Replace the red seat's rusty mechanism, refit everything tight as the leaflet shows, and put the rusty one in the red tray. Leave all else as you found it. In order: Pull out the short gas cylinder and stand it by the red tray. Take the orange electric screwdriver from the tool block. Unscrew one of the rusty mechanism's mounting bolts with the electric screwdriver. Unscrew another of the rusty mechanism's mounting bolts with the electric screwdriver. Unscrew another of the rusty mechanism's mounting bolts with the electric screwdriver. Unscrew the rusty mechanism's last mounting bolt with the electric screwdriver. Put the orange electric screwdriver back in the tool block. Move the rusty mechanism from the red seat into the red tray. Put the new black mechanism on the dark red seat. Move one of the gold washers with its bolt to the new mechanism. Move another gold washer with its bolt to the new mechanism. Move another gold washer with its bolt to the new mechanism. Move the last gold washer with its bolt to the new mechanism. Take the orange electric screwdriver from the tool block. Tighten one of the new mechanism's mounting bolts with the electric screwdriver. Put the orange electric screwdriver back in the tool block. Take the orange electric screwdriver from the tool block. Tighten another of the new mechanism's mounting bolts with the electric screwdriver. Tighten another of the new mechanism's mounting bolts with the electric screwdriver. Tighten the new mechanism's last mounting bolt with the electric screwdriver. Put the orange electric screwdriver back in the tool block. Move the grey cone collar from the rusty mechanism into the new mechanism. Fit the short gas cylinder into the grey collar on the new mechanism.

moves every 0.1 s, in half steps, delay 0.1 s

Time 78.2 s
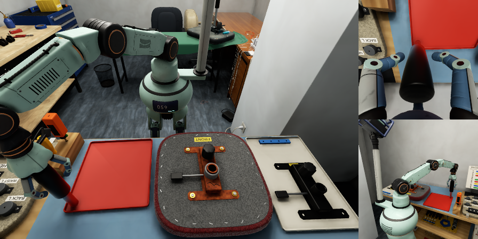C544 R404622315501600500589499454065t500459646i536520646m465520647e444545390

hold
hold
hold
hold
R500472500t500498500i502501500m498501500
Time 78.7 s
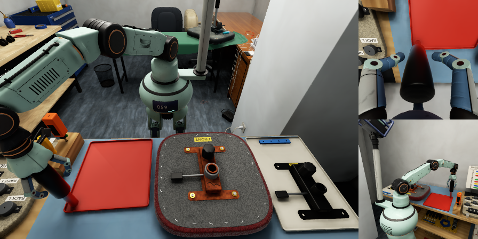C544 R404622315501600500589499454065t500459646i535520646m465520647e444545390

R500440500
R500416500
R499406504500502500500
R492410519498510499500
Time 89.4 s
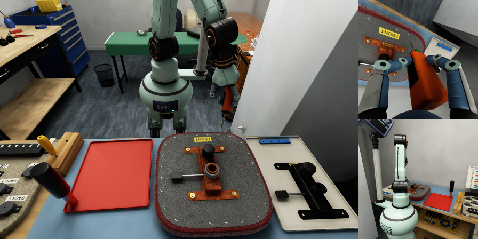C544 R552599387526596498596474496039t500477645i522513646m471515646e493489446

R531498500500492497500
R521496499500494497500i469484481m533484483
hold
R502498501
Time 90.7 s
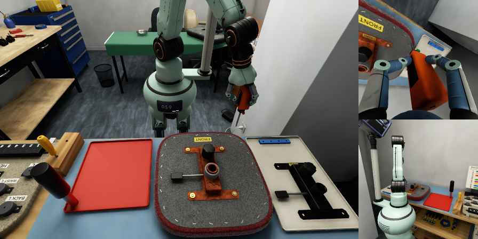C544 R567599387528596499596472502039t500477645i523512646m471516646e505490444

B499533500
B499533500
B499532500
B500528500
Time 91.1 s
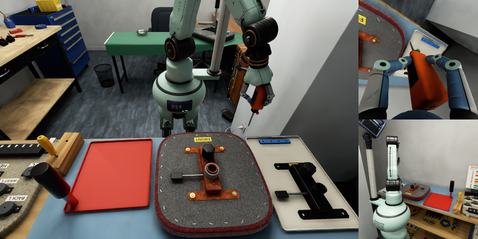C544 R582599388528596499596472502039t500477645i523512646m471516646e519490444

B500523500
B500518499
R496498499500500500500 B500511499
Rt500521490m533484482 B500504500
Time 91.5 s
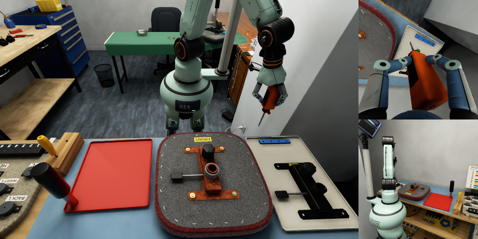C544 R592599388528596499596472502039t500477645i523512646m471516646e530490444

hold
hold
R522510518
R547524537
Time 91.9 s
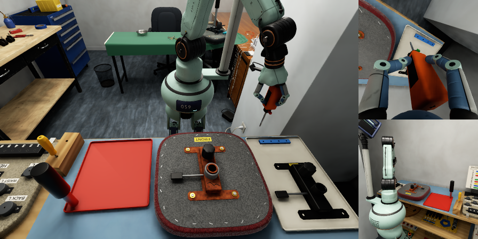C544 R593599388528596499596472502039t500476645i523512646m471516646e531490444

R564534551
R570536556
R575540560501498498500
R578542563
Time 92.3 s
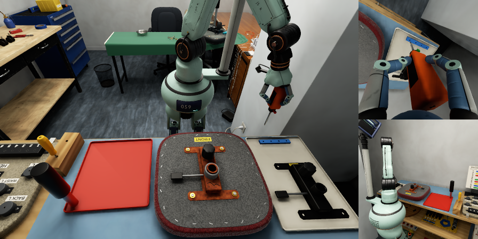C544 R606606397527596499596473502039t500476645i523512646m471516646e537492443

R581542562
R579540561
R577546561501498498500
R570552556
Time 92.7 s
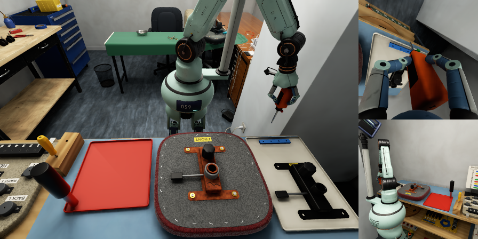C544 R623616411527596500596473503039t500476645i523512646m471516646e550497442

R555572540
R536590522
R515602507
R503602497
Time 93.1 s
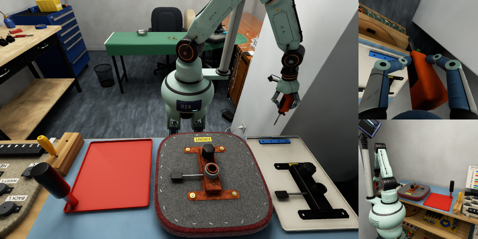C544 R635632420527596500596473503039t500476645i523512646m471516646e566505440

R498596493
R498582493
R497564495
R497544495i468485480
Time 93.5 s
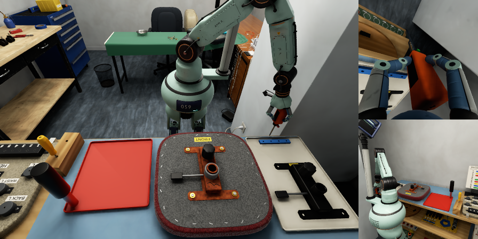C544 R636653419527596501596473503039t500476645i523512646m471516646e577518434

R497522497
hold
R500498500
hold
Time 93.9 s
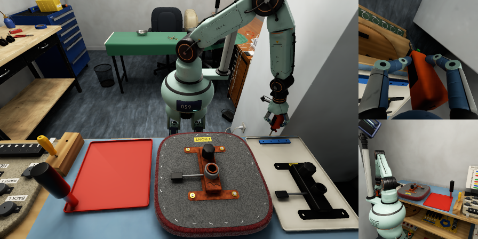C544 R636659418528596501596472503039t500476645i523512646m471516646e580522432

hold
hold
R502498486500502500500
R504498470499504502500
R503498469
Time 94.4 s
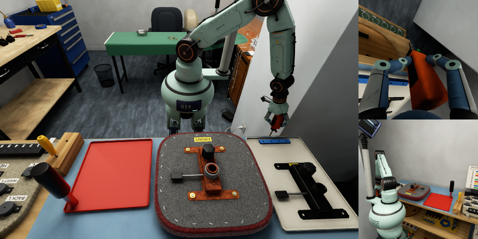C544 R636659417528596501596472503039t500476645i523512646m471516646e580522431

R499500479
R500498484
R500498484
R500498484
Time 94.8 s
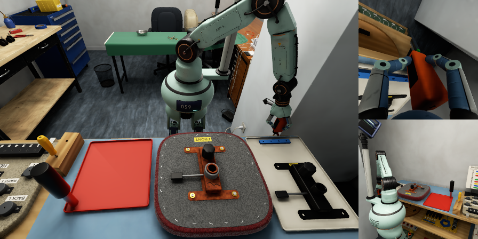C544 R636659412527596500596473502039t500476645i523512646m471516646e580523429

R500498484
hold
R501498498498500499500
R499498520
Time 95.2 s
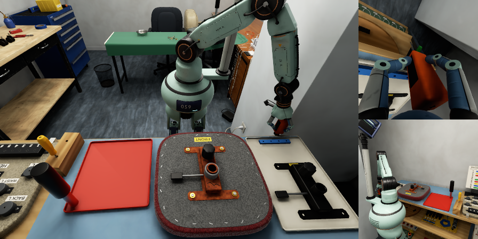C544 R637659409527596500596473502039t500476645i523512645m471516646e579524428

R498498537
R498498540
R499498533i467486480m532483482
R499498520
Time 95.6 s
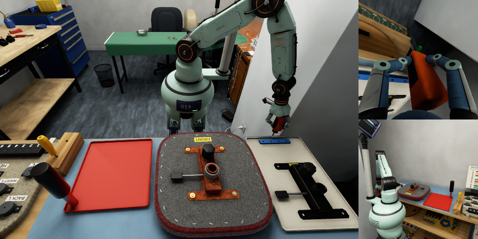C544 R636659415527596499596473502039t500476645i523512646m471516646e580523431

hold
hold
hold
hold
R500468500
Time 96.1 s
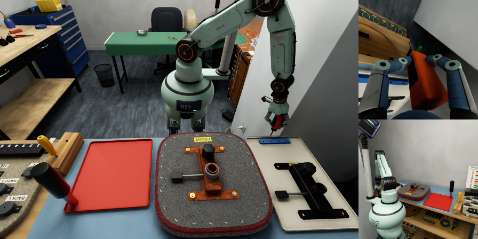C544 R636659418527596499596473502039t500476645i522513645m471515646e581522432

R500436500
R500412500
R500404500
R496398499
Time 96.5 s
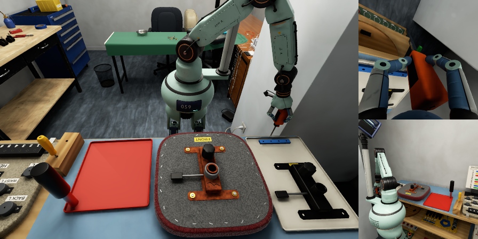C544 R636647418527596499596473502039t500476645i522513645m471515646e575514435

R487398494501502498500
R462414484503506500500
R437432473502510501500
R417448465500512500500
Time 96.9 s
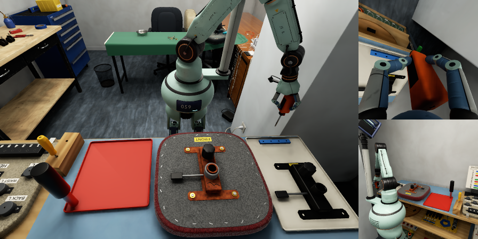C544 R632627416528596499596472500039t500476645i522513645m471515646e561502440

R410462461500512500500
R406468460499512502500t500520491i468485480m534484482
R404470459499514502500
R406470460499514502500
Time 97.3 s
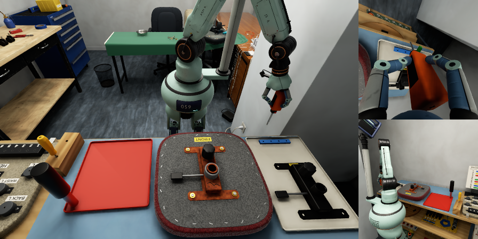C544 R613618408528596496596472491039t500476645i522513645m471515646e545494442

R406470460500512503500
R406470460500512503500
R407472459499514502500
R404478459499514502500
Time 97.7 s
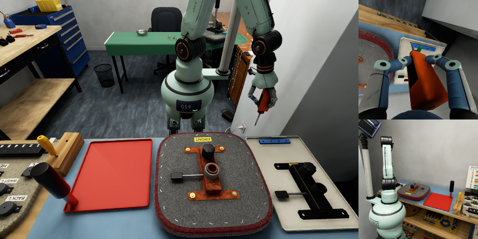C544 R593611400527596494594472482039t500476645i523512645m471515646e532490447

R401482459499514502500
R403488461500514503500
R404492459500514503500
R402494458499514502500
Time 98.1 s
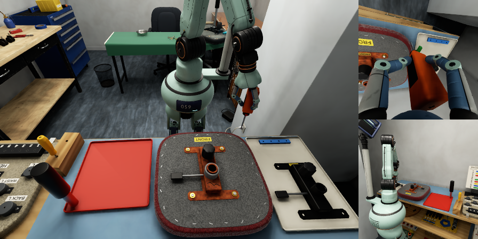C544 R572607391527596491592472472039t500476645i523512645m471515646e523488451

R400494458499514502500
R400494458500514503500
R402494458500514503500
R402494458500514503500
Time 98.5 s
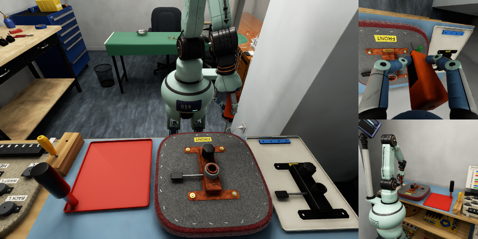C544 R551606382526596489589472463039t500476645i523512645m471515646e519487452

R402494458499514502500
R402494458499514502500
R404494459500514503500
R411494463500512503500
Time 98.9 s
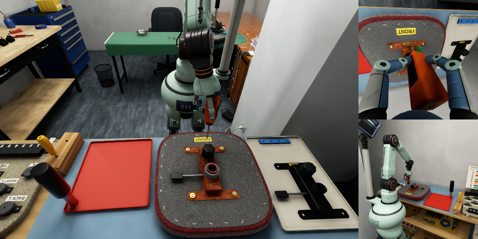C544 R529604373524596486584472454039t500476645i523512645m471515646e517488449

R423498467499510502500
R448510478499508502500
R472522487
R488518495
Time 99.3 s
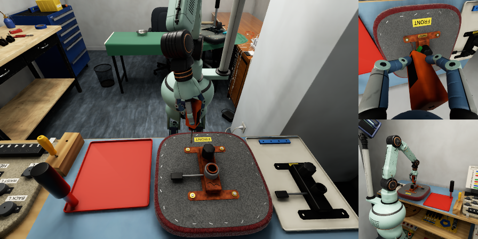C544 R514604367523596484581472448039t500476645i523512645m471515646e513490443

Ri468484480m534485482
R500498500
hold
hold
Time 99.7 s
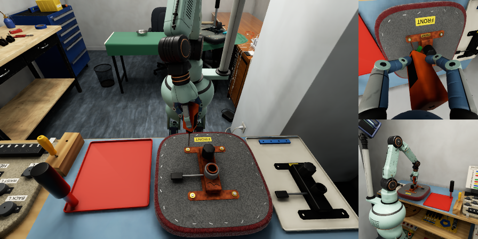C544 R512607366522596484581472448039t500476645i523512645m471516646e513490441

hold
R499508502502502501500
R499518504503502503500
R499518502
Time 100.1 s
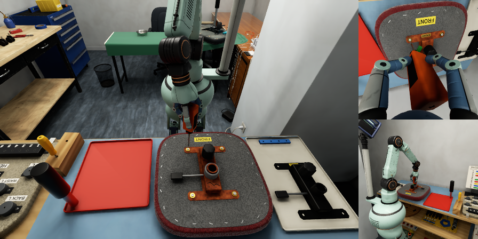C544 R512608366522596484580473447039t500476645i523512645m471516646e513491440

R498510499
R500504497
R500504497
R500506497
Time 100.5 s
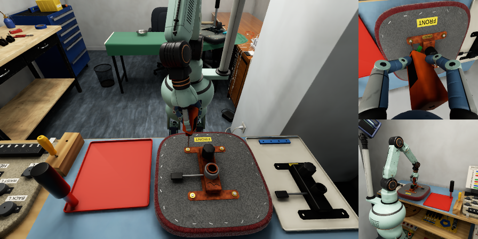C544 R512611366521597485581474447039t500476645i523512645m471516646e512491438

R501506498
R500508500
R499510502
R499512502
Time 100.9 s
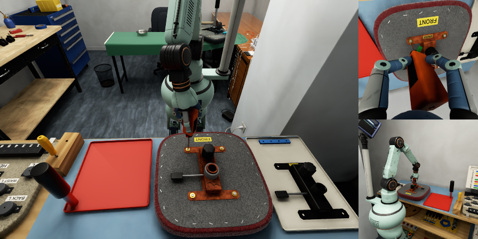C544 R512612365521597485581474447039t500477645i523512645m471516646e512492436

R500516503
R502516501
Rt500521489i470483481m532482483
hold
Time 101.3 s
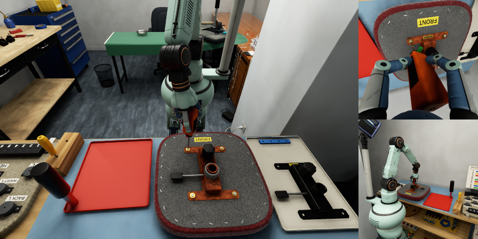C544 R512613366521596484580474447038t500478645i522513645m471517646e512492436

hold
hold
hold
R500514500
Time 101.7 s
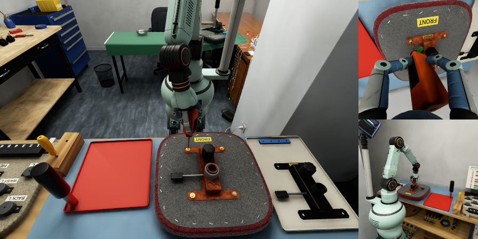C544 R512613366521596484580473447038t500478644i522514645m471517646e512492436

hold
R500514500
hold
hold
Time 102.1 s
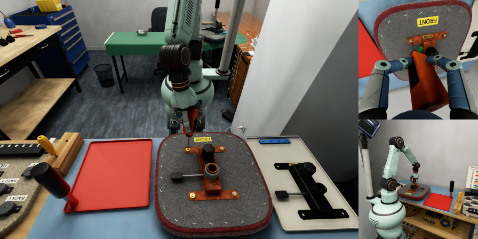C544 R512612366521596484580473447038t500478644i522514645m471517646e512492437

hold
R503514500
hold
R500514500
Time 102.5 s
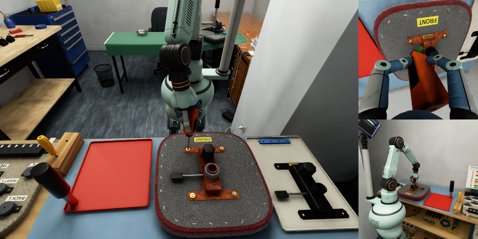C544 R512612366521596484580473447038t500478644i522514645m471517646e512492437

hold
hold
hold
hold
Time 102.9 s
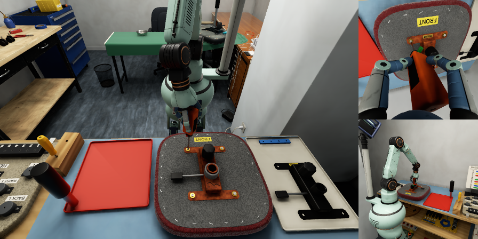C544 R512612366521596484580473447038t500479644i522514645m471517646e512492437

R502514501
hold
hold
hold
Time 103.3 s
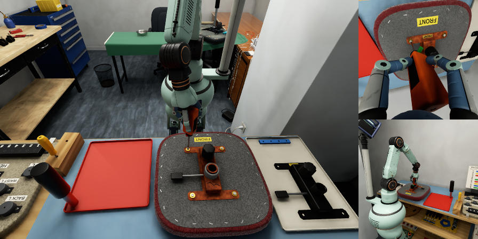C544 R512612366521596484580473447038t500479644i522514645m471517646e512492437

hold
hold
hold
hold
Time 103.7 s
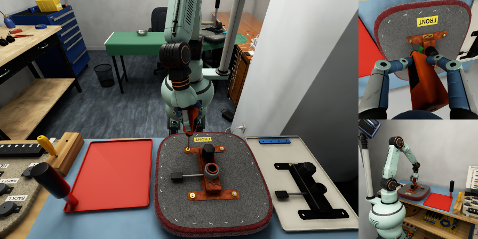C544 R512611366521596484580473447038t500479644i522514645m471517646e512492437

hold
R500516500
hold
R503516500
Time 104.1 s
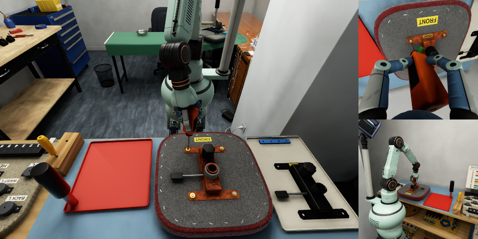C544 R512611366521596484580473447038t500479644i522514645m471517646e512492438

hold
R502516501
hold
R500516500
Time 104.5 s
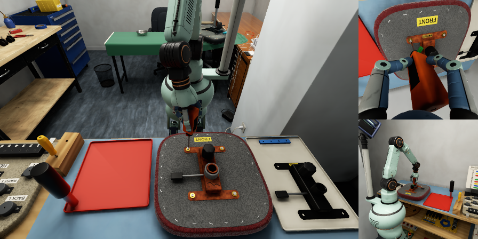C544 R512611366521596484580473447038t500479644i522514645m471517646e512492438

hold
R502516501
R502514501
hold
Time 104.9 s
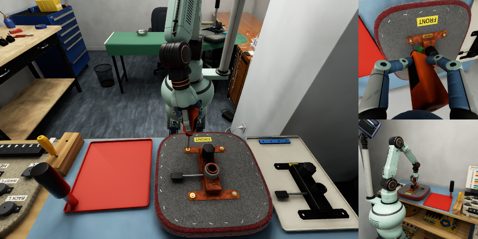C544 R512611366521596484580473447038t500479644i522514645m471517646e512492438

hold
hold
hold
hold
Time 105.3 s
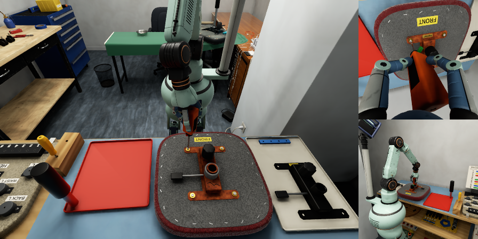C544 R512611365521596484580473447038t500479644i522514645m471517646e512492437

hold
hold
hold
hold
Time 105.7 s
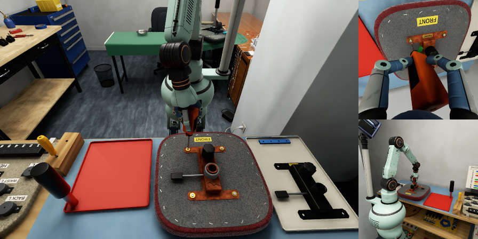C544 R512611366521596484580473447038t500479644i522514645m471517646e512492437

hold
hold
hold
R504488501
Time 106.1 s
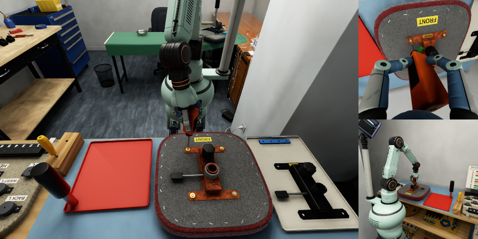C544 R512611366521596484580473447038t500479644i522514645m471517646e512492437

R512464502
R537452502
R564456504
R583472504
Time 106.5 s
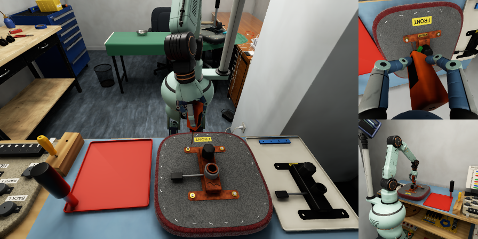C544 R517604366521597485581474447038t500477645i522513645m471516646e514490442

R591486503
R590498505
R590504505500498497500
R580508504
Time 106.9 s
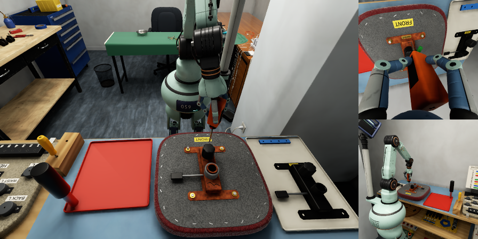C544 R537602367520597485581475447038t500477645i522513645m471516646e518489445

R567510504
R543518502
R519524503
R506518502
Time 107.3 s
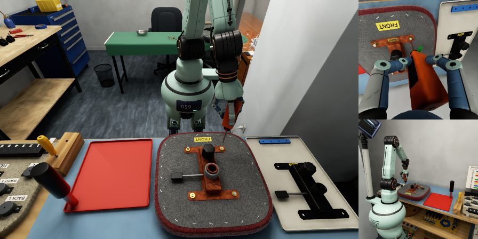C544 R549605367521597485581475447038t500477645i522513645m471516646e521490443

hold
hold
hold
R496508505
R495518506497500500500
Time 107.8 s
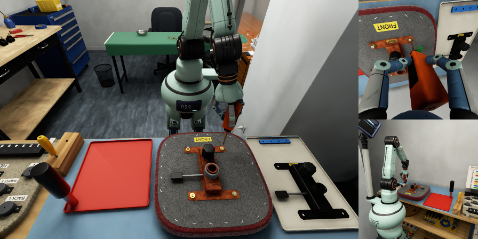C544 R550607367521597485581474447038t500477645i522513645m471516646e522490441

R497516503t500522488i470484482m532482483
R500510500
R501508498
R500506497
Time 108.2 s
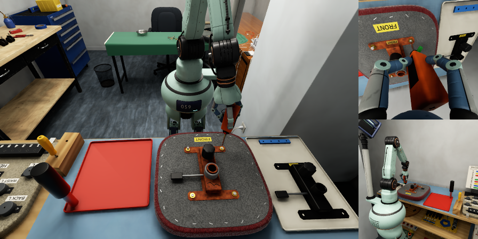C544 R549610368521596484581474447038t500478645i522513645m471516646e522491440

R500504497
R498506499
R500508500
R499510502
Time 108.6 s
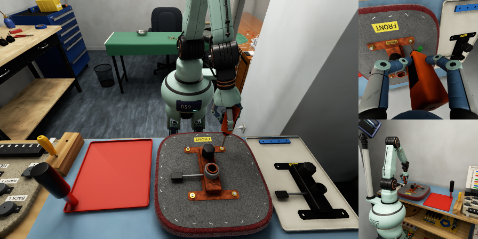C544 R549612367521596484581474447038t500478645i522513645m471516646e522491438

R500510503
R500514503
hold
hold
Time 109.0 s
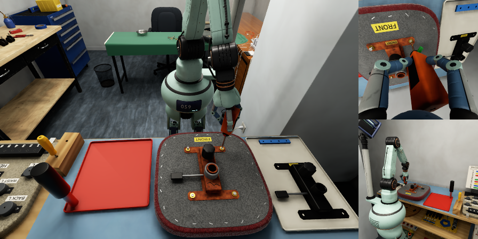C544 R549613367521596483581473448038t500479644i522514645m471516646e522491438

R500514500
hold
Rt500519490i471481482
hold
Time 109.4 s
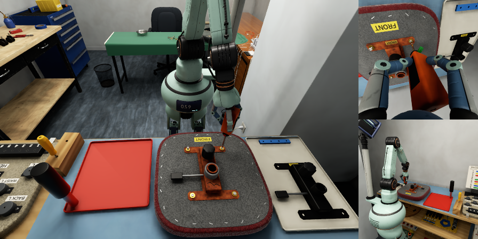C544 R549613367522596483581473448038t500479644i522515645m470517646e522491438

hold
hold
R502514501
hold
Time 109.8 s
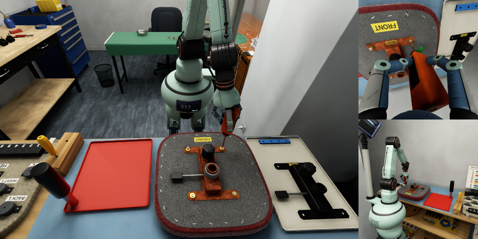C544 R549613367522596483581472448038t500479644i522514645m470517646e522491438

hold
hold
R500514500
hold
